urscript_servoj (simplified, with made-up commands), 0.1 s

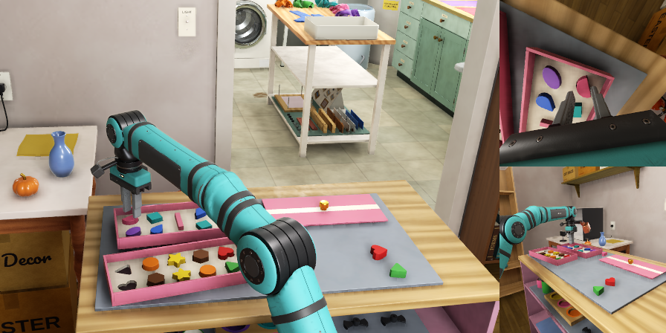R joints -37 34 55 0 91 82, 794 554 62, 0 0 -100, 71 71 0, 31. Base. Camera -560 338 852, 90 -5 -44, -4 -100 4
servoj([-0.6481, 0.5878, 0.9517, -0.0048, 1.5967, 1.4355])
rq_move(184)
set_base([0.000, 0.000, 0.0000])

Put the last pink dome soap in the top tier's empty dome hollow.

servoj([-0.6198, 0.5728, 0.9435, -0.0048, 1.6206, 1.2501])
set_base([0.000, 0.000, -0.0001])
